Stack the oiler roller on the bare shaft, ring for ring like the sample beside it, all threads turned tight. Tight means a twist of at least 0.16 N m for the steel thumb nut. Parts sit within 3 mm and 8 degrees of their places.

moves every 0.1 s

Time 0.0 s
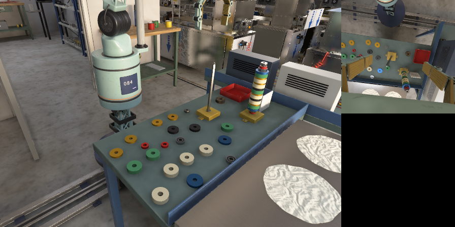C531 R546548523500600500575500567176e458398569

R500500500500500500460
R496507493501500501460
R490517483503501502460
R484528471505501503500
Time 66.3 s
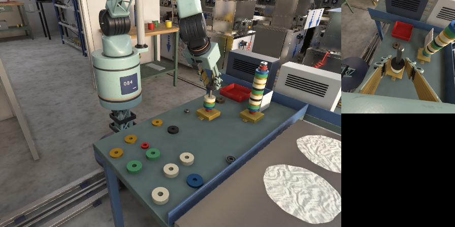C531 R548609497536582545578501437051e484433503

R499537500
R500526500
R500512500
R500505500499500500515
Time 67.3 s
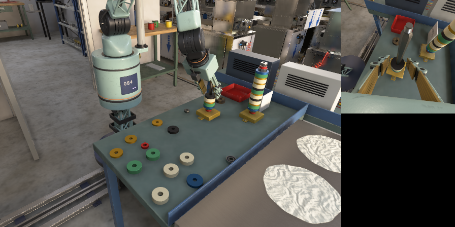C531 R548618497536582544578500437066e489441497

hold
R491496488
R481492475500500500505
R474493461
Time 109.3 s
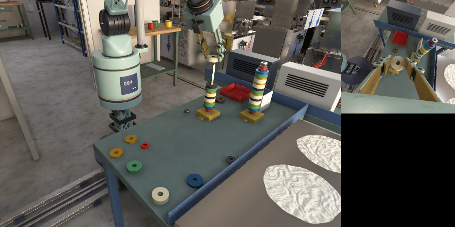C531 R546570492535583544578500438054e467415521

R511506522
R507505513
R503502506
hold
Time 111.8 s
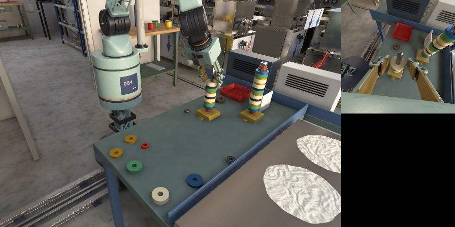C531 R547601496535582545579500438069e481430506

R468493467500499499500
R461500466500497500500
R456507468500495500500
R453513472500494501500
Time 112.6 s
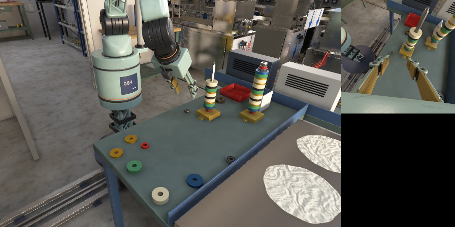C531 R513606473531581550586499449069e463437486

R452517474499492502500
R451517474499493502500
R452517474499493502500
R452517474499493502500
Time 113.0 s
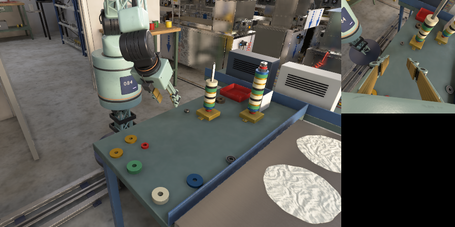C531 R493613462526581552590499457069e453443476

R452517475499492502500
R452518475499493502500
R454522475499494502500
R456526476499495502500
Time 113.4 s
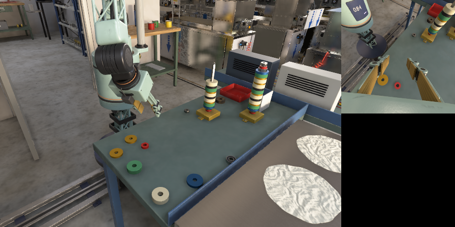C531 R473620452521581554594499465069e443451467

R460532478499496502500
R465534481
R473529486499499501500
R481522491
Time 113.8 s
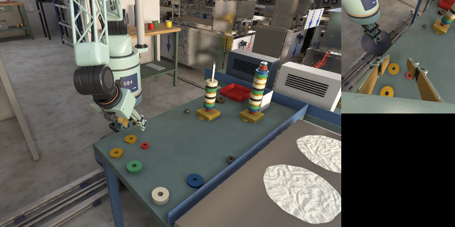C531 R459633444519581555595499468069e435462457

R490512495
R496506497
hold
hold
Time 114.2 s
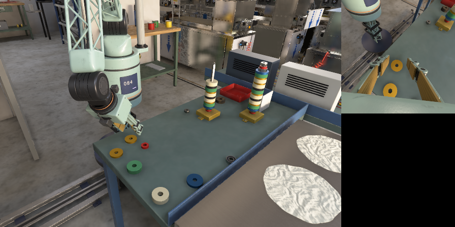C531 R456636442519582555595499468069e434465455

hold
hold
R500510500
R500519500
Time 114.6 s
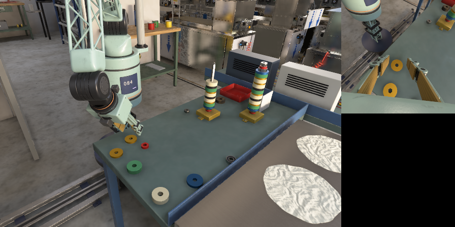C531 R456637442518582554595500468069e434465454

R500523499
R499518500
R499510500
hold
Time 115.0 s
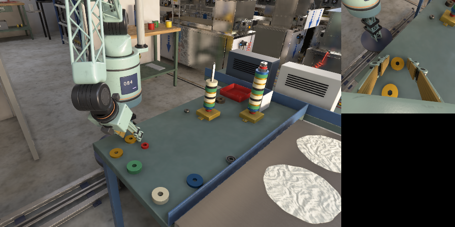C531 R456645442518582555595500468069e434471451

R500501499
R500500500499500500474
R500500500
hold
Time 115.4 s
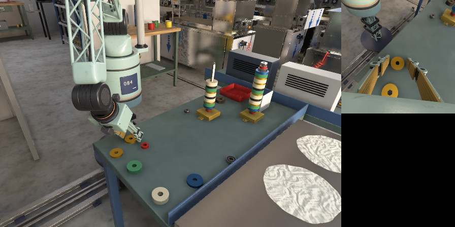C531 R456645442518582554595500468062e434471451

hold
hold
hold
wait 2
R503486502
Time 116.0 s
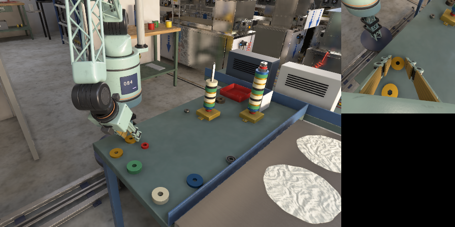C531 R456645442518582554595499468051e434471451

R507471504
R519461511500502501500
R530462517501504501500
R538464522502504500500
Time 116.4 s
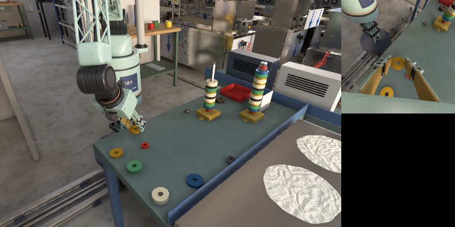C531 R463632446519583553594500466051e438459459

R539465523501504499500
R540466524501505498500
R540466524502506498500
R540466523502506499500
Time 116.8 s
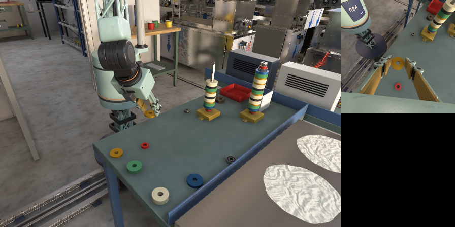C531 R479618456522583551592500460051e446446472

R540466524502505499500
R540466524502505498500
R540466523502505498500
R540466523502505498500
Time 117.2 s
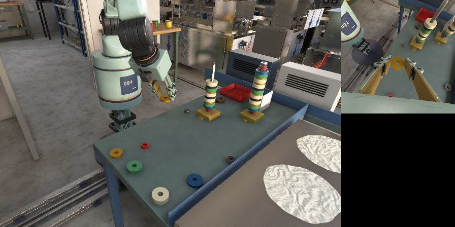C531 R495604466526583550589500454051e453435485

R541466523501505499500
R540466523501505499500
R540465523501505498500
R540466524502505498500
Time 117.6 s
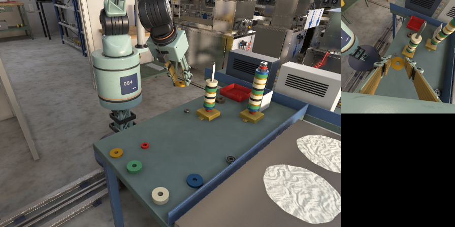C531 R512590475528583548585501448051e459425500

R540466524502505498500
R540466523502505498500
R540466523501505498500
R539469523501505498500
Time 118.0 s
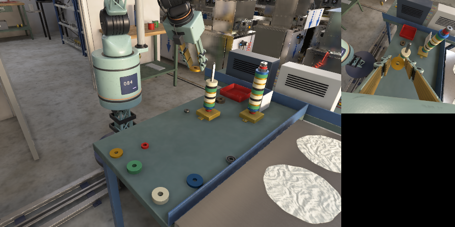C531 R528576485532583546582500442051e462417514

R538474522501504498500
R535485520502503498500
R532495518502502498500
R526504515
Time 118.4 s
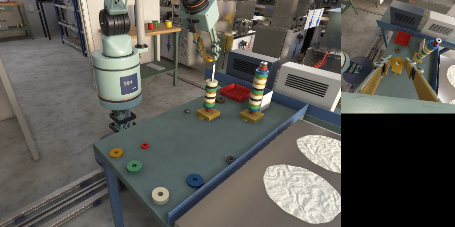C531 R542569494534583545579500439051e466414523

R521506511
R513505507
hold
R501500500
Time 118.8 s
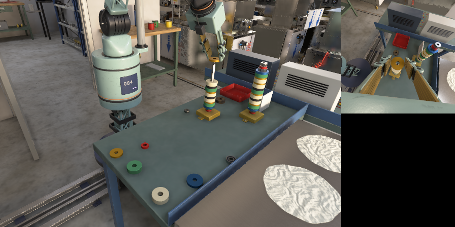C531 R548571497535582545579500439051e469415523

hold
hold
hold
R500506500
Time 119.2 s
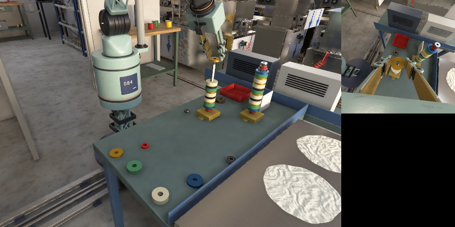C531 R548571497536582545579500439051e469415522

R499512500
R500515500
R500515500500501501500
R500519500
